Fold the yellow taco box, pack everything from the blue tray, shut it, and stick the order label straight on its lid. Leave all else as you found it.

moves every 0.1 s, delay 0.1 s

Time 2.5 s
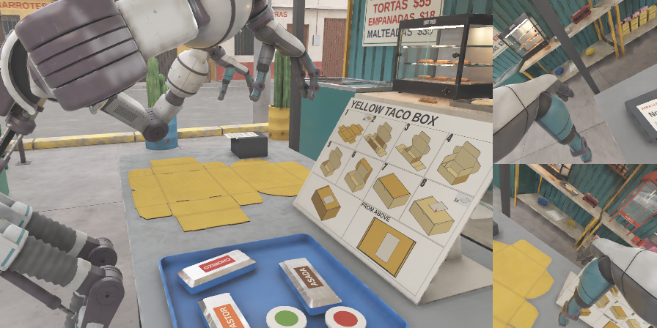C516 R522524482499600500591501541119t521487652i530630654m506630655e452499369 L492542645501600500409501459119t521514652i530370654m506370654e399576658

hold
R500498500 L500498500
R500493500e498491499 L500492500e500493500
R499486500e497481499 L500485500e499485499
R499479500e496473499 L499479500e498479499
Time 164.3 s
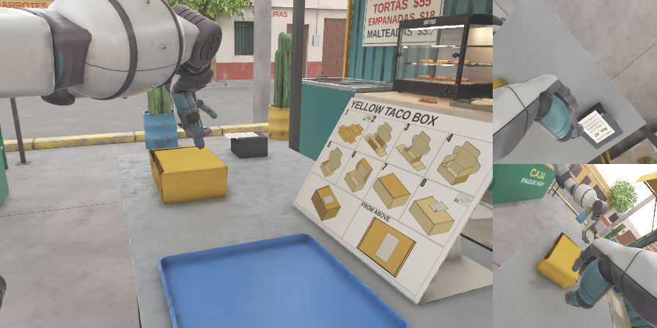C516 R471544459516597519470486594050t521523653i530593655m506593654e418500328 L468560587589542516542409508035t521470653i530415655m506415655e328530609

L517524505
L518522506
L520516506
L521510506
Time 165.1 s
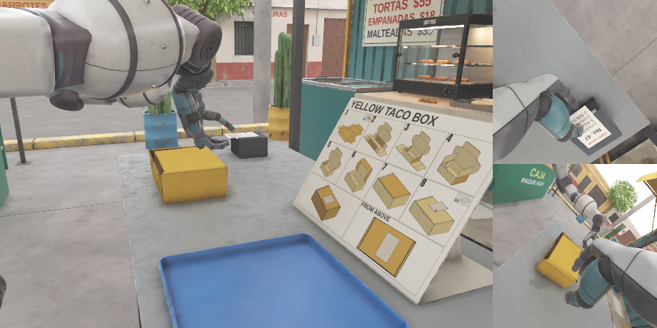C516 R471544459516597519470486594050t521523653i530593655m506593654e418500328 L484572592589542516542409508035t521470653i530415655m506415655e339534603

hold
Lt500497500i500502500m500503500
Lt500494500i500506500m500506500
hold
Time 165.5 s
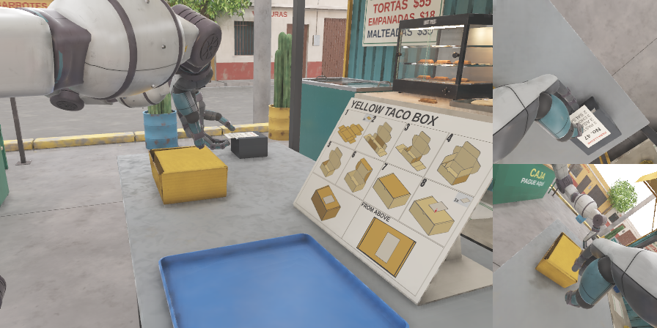C516 R471544459516597519470486594050t521523653i530593655m506593654e418500328 L484572592589542516542409508032t521468653i530416655m506416655e339534603

Lt500495500i500506500m500506500
Lt500495500i500506500m500506500
Li500506500m500506500
Lt500495500i500506500m500506500
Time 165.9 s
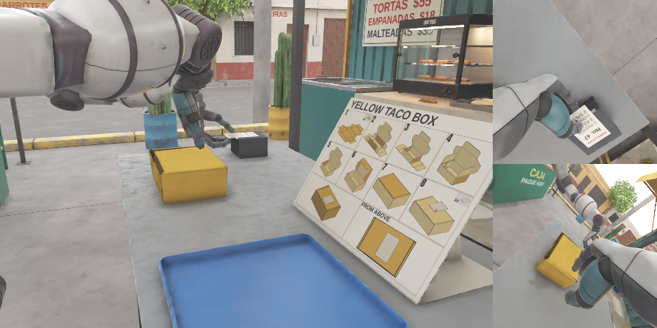C516 R471544459516597519470486594050t521523653i530593655m506593654e418500328 L484572592589542516542409508018t521462653i530423655m506424655e339534603

Lt500495500i500506500m500506500
Lt500495500i500506500m500506500
Lt500495500i500507500m500506500
Lt500495500i500506500m500505500
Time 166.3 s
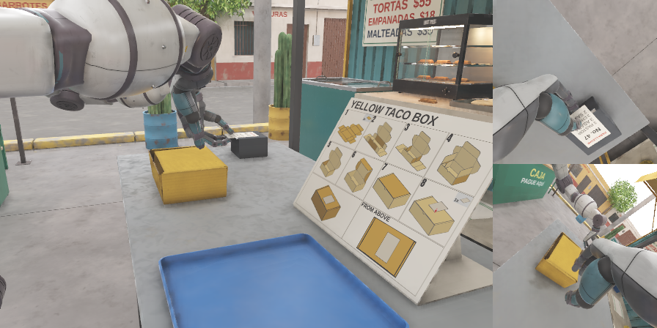C516 R471544459516597519470486594050t521523653i530593655m506593654e418500328 L484572592589542516542409508005t521456653i530431655m506431655e339534603

Lt500495500i500504499m500504499
Lt500499499i500503499m500502499
Lt500495498i500504498m500502498
Lm500502499
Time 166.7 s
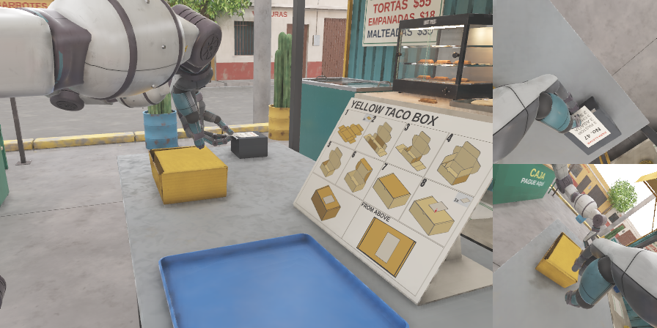C516 R471544459516597519470486594050t521523653i530593655m506593654e418500328 L484572592589542516542409508000t521454654i530435655m506435655e339534603

hold
hold
hold
hold
L499499500
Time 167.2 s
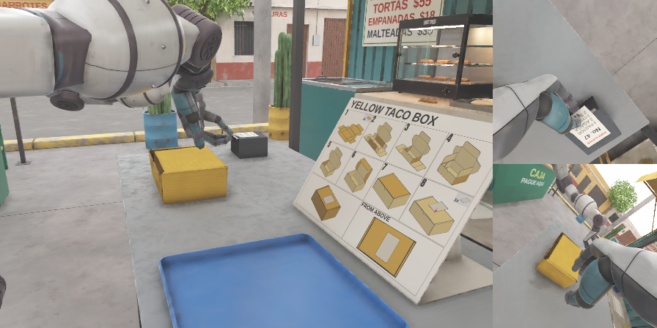C516 R471544459516597519470486594050t521523653i530593655m506593654e418500328 L484572592589542516542409508000t521454653i530435654m506435655e339534603

hold
hold
hold
L500493501
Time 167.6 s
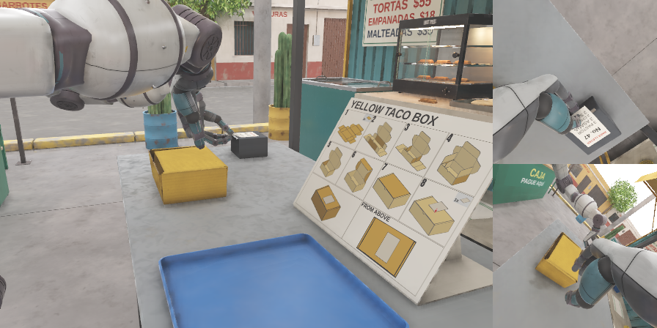C516 R471544459516597519470486594050t521523653i530593655m506593654e418500328 L484572592589542516542409508000t521454653i530435654m506436654e339534603

L501485501
L501481501
L500480500e504496501
L499465499
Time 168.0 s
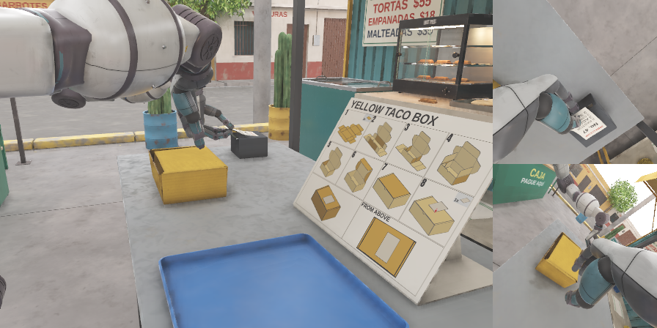C516 R471544459516597519470486594050t521523653i530593655m506593654e418500328 L484566593589542517542409508000t521453653i530436654m506436654e340532604

L497450496
L489451482500499500500
L479465466499497500500
L473480455498496500500
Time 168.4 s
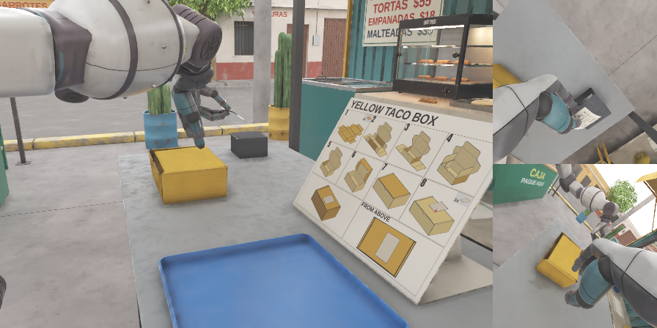C516 R471544459516597519470486594050t521523653i530593655m506593654e418500328 L480547587589542517541409508000t521453653i530436654m506436654e342527606

L470492450498496500500
L469498448498496500500
L469498448498496499500e500515490
L469499447498496499500e503517488
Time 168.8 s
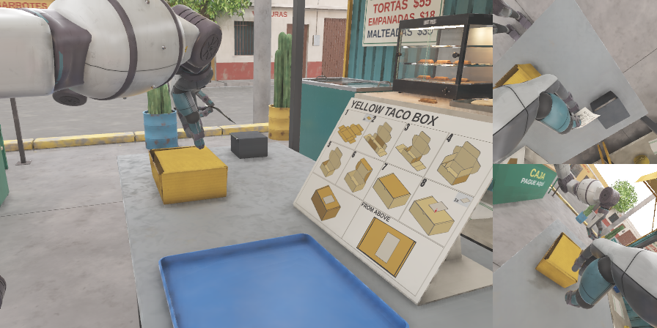C516 R471544459516597519470486594050t521523653i530593655m506593654e418500328 L467543566588542522540409514000t521453653i530436654m506436654e340530605

L470499446498496500500e508516485
L476500444498497500500t501494499e516517481
L485501442498497500500e524517475
L497507441e533517468
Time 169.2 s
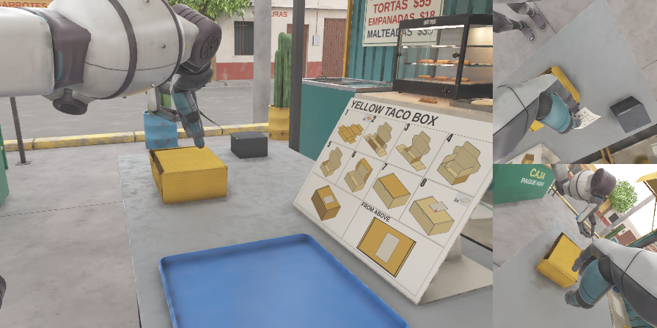C516 R471544459516597519470486594050t521523653i530593655m506593654e418500328 L455542542587542525538409518000t521453653i530436654m506436655e344537599

L510507441e539515462
L517510441
L518509446
L511506466
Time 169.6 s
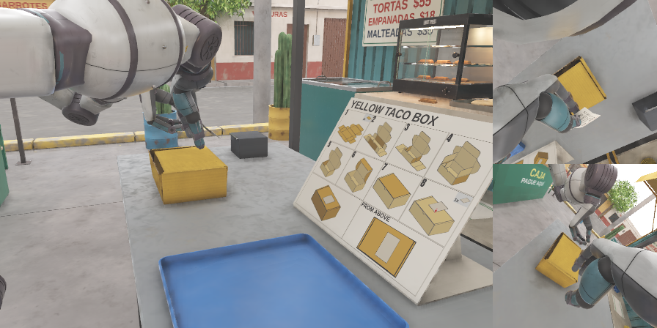C516 R471544459516597519470486594050t521523653i530593655m506593654e418500328 L459546517587542526538410519000t521452653i530435654m506435655e359544583

L503501489
hold
hold
hold
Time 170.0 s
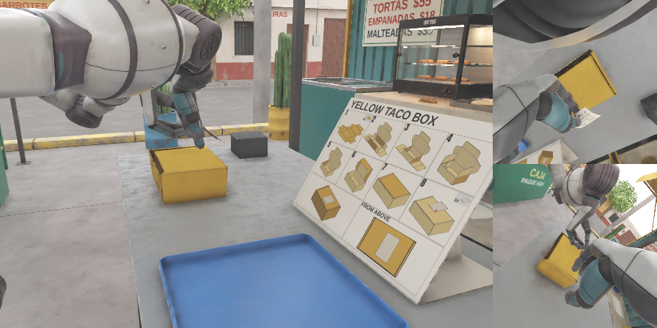C516 R471544459516597519470486594050t521523653i530593655m506593654e418500328 L460547512587542526538410519000t521452653i530435654m506435655e365545577

hold
L501500499
hold
L500500500
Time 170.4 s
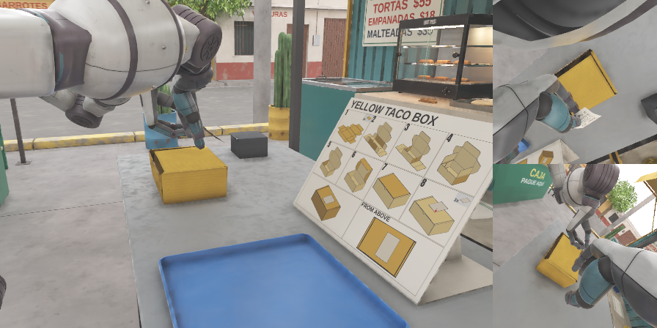C516 R471544459516597519470486594050t521523653i530593655m506593654e418500328 L461547511587542526538410519000t521452653i530435654m506435655e365545577

L500501500
hold
hold
R503501512497500502500t500504500i500496500m500497500e512500513 L494505499500499500500
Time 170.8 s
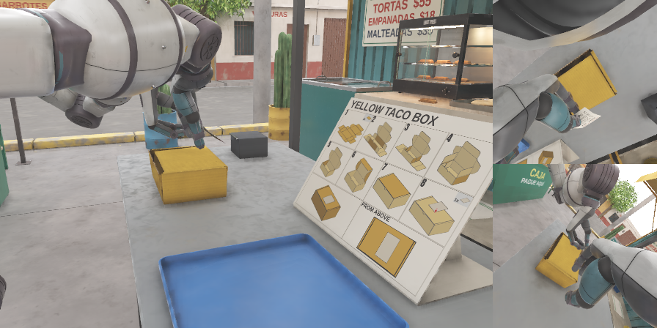C516 R471544459516597519470486594050t521523653i530593655m506593654e418500328 L461547511587542526538410519000t521452653i530435654m506435655e365545577

R506502525495499503500t500505500m500499500 L488511498500498500500
R508502532494499504500t501515497i500491498m500495499 L486514498500498500500
R508502531493499504500t500502500i500498500m500498500 L486513498
R508502529493499503500t500502500i500496500m500496500 L487513496499500501500
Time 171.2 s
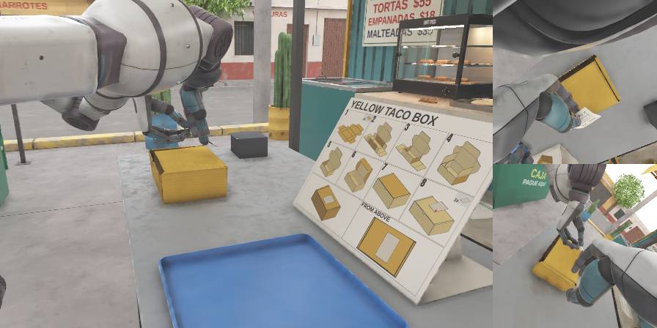C516 R474545469511599513469491595035t522532652i530586654m506590654e426502338 L456551510586542528538410520000t521452653i530435654m506435655e362547577

R507501529494499503500t500501501i500496501m500495501 L488513495499500503500
R507502529494499503500m500492500 L489513496498500506500
R508502530494499503500t500504500i500495500m500490500e520498537 L491514497497501508500
R508502530494499503500t500506500i500494500m500495500e519497538 L492515497497501509500e499499501
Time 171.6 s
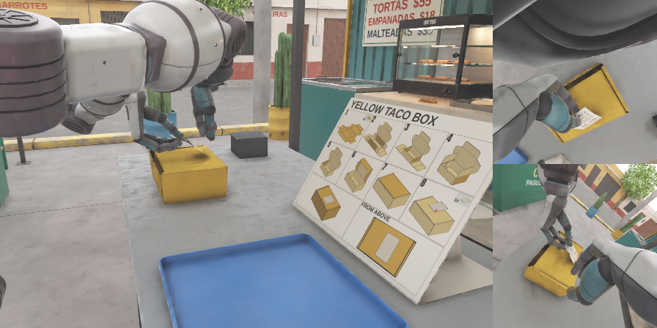C516 R476547481505600503468499595029t522533653i530582655m506583654e436504354 L451557508583548527544413522000t521452653i530435654m506435655e359550577

R507502528495499503500t500503500m500495500e517498536 L493514498497501509500e503493506
R504502517497500502500t500503500i500495500m500496500 L495509499498500506500e503494506
R501500505t500503500m500496500 Le501497503
hold
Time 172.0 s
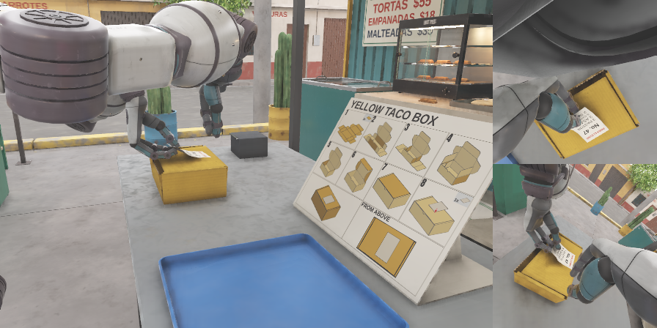C516 R479547491501600496467504594018t522537653i530576655m506576655e443503368 L448563508578557524552418525000t521452653i530435654m506435655e359549578

Ri500499500
Rt500505499i500495499m500498499
Rt499500500i500499500m500499500 L501501501
Rt499500500 L501501502
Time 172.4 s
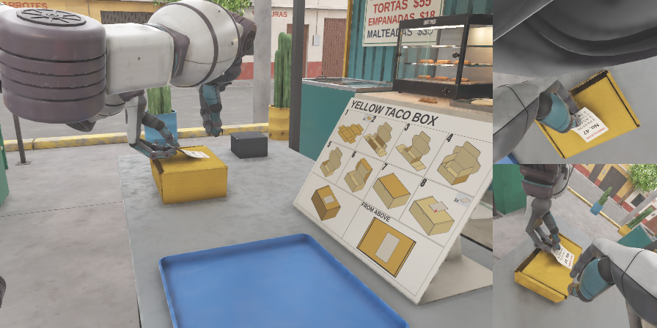C516 R479547490501600497467503594011t522542653i530572654m506574654e443503368 L448563508578557524552418525000t521452653i530435654m506435655e359548578

R500499500t500500501m500501501
R500499500i500502500m500501500
Rt500501500i500501500 L500500500
hold
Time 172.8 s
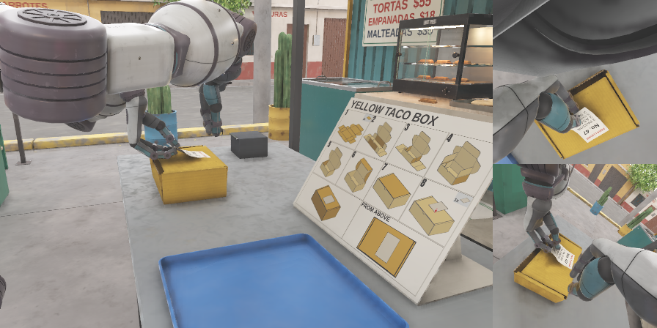C516 R479547490501600497467503594012t522542653i530574655m506574655e443503368 L448563508578557524552418525000t521452653i530435654m506435655e359548579

hold
L500500500500504500500
L500500500500507500500
L499500500500507500500
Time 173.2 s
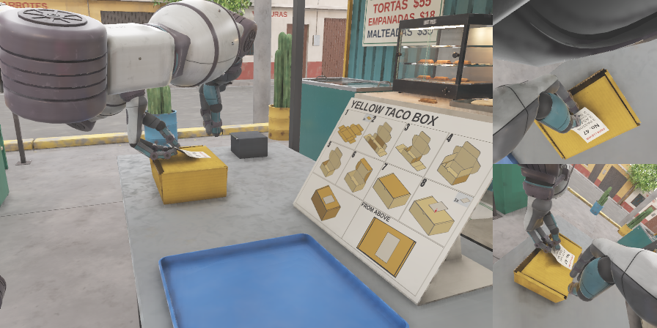C516 R479547490501600497467503594012t522542653i530574655m506575654e443503368 L448563508579557521553418522000t521452653i530435654m506435655e358548579

L499500500500507500500
L500500500499505500500
hold
hold
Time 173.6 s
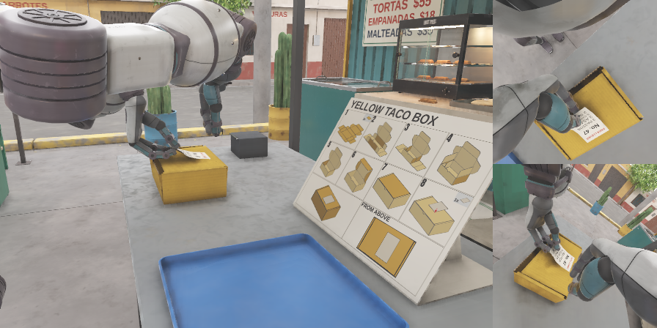C516 R479547491501600497467503594012t522542653i530574655m506575654e443503368 L448563508581557514555418519000t521452653i530435654m506435655e357547582

hold
hold
L500500499
L499499499
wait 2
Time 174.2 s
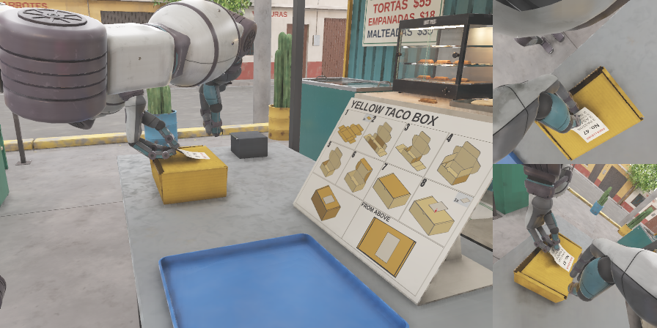C516 R479547491501600497467503594012t522542653i530574655m506575654e443503368 L448563507581557514555418519000t521452653i530435654m506435655e357547582

hold
R491506514t500503500i500497500m500497500
R482511527t500505499i500496499m500498499
R478514533t500501500i500499500m500499500
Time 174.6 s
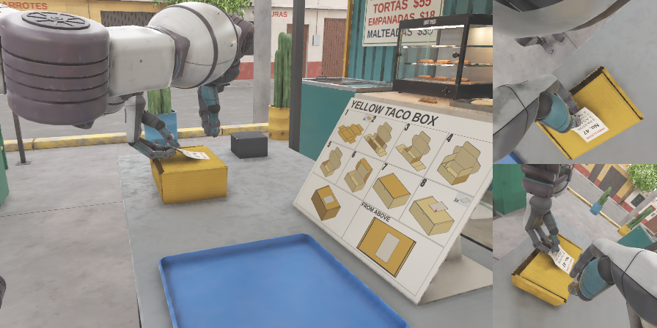C516 R476549494501600497467503594010t522543653i530573655m506573654e443503370 L448562507581557514555418519000t521452653i530435654m506435655e357547582

R480514532t500502500i500497500m500497500
R481518530t500502501i500497501m500496501e504508521
R483522528t500503500i500495500m500495500
R487525523t500504500i500494500m500495500
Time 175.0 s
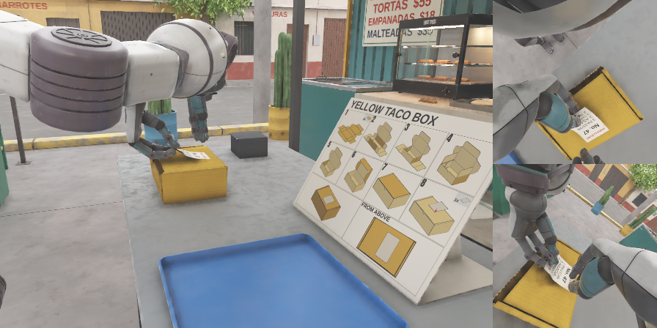C516 R468556508501600496467504594003t522546653i530570655m506570655e445508379 L448563507581557514555418519000t521452653i530435654m506435655e357547582

R490528518t500505500m500495500
R495524510
R498519503t500507498i500493498m500497499
R500511500t501515495i500489496m500495498
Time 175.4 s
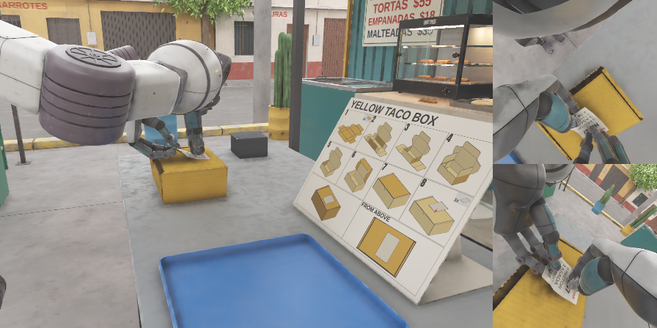C516 R464567515501600497467504594000t522550654i530566655m506564655e444514385 L448563507581557514555418519000t521452653i530435654m506435655e357547582

Rt502520492i499487494m500494496
Rt503524490i499484492m501493496
Ri499485493m501495497
Rt505530486i499479490m501493496
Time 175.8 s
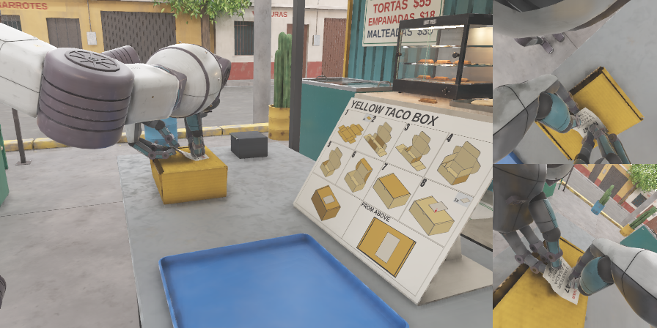C516 R464568515501600497467503594000t521553652i530564654m506561653e444515385 L448563507581557514555418519000t522452653i530435655m506435655e357547582

hold
R502506499
R504508500
R504508500
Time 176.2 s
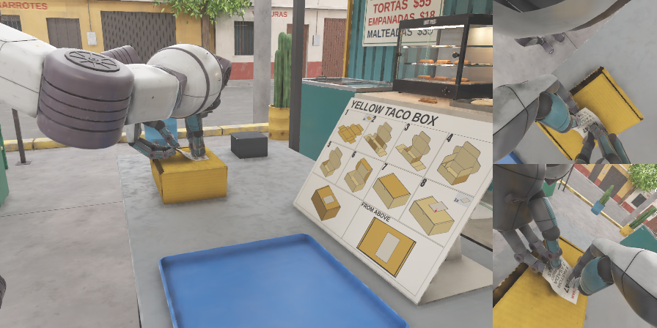C516 R464568515501600497467503594000t520553652i530563654m506561652e444515385 L448562507581557514555418519000t522452653i530435655m506435655e357547582

R506508501
R508509501
R509509501
hold
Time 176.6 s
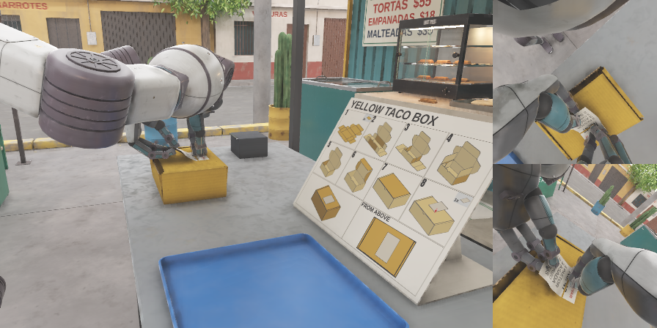C516 R466568516501600497467503594000t520553652i530563654m506561652e444515387 L448562507581557514555418519000t522452654i530435655m506435655e357547582

hold
hold
Lt500498499i500502500m500501500
Lt499500500i500501500m500501500
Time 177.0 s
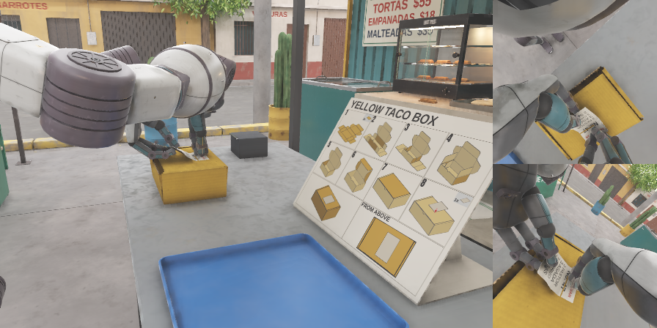C516 R466568516501600497467503594000t520553652i530563654m506561652e444515387 L448562507581557514555418519000t522452654i530435655m506435655e357547582

Lt500501500i500499500m500499500
hold
Lt500501500i500498500m500498500
Lt500502500i500498500
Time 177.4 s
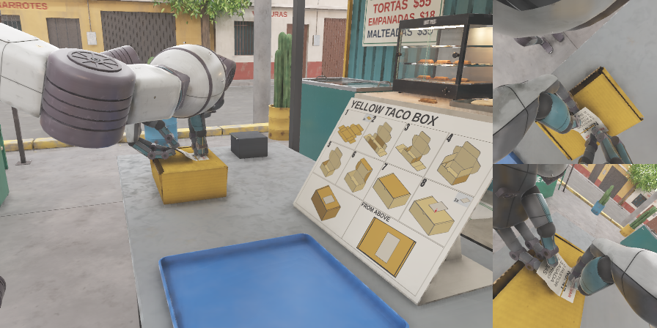C516 R466568516501600497467503594000t520553652i530563654m506561652e444515387 L447562507581557514555418519000t521454654i530434655m505433655e357547582

Lt500505500i500494499m500495499
Lt500507500i500488500m500490499
Lt500510499i500484499m501485498
Lt500508500i499486499m501486499
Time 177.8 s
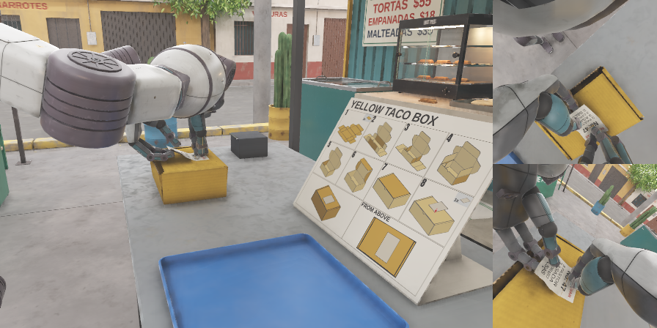C516 R466568516501600497467503594000t520553652i530563654m506561652e444515387 L448562507581557514555418519014t521459654i530425655m505425655e357547582

Lt500504500i499490499m501490499
Li500500501
Li500505501
Lm500493501
